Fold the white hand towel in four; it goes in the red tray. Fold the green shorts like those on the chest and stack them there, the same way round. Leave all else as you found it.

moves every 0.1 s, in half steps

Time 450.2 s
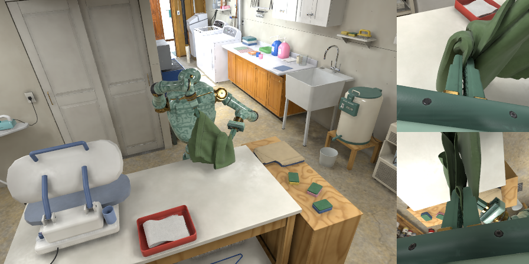C531 R483677599524597505480500598004e418645642 L532728607456540420412500548004e587741706

hold
hold
hold
hold
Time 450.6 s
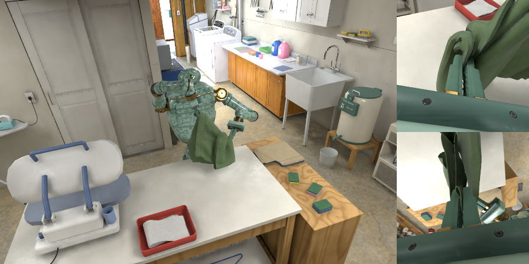C531 R483677599524597505480500598004e418645642 L532728607456540420412500548004e587741706

hold
hold
hold
hold
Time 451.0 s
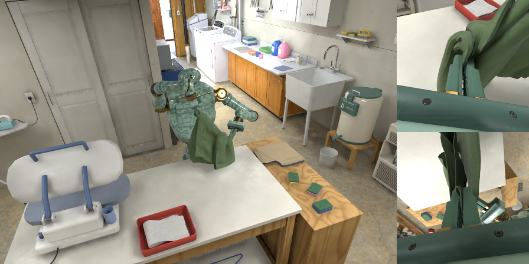C531 R483677599524597505480500598004e418645642 L532728607456540420412500548004e587741706

hold
hold
L500498502500500500500
hold
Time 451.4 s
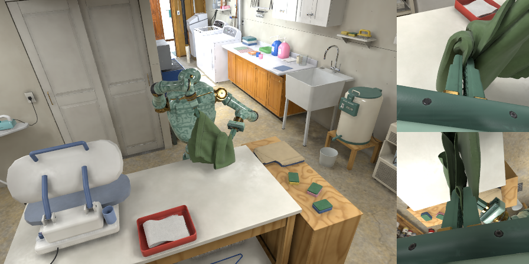C531 R483677599524597505480500598004e418645642 L532728607456540420412500548004e587741706

hold
hold
L500500500500500498540
L502500500500500498540
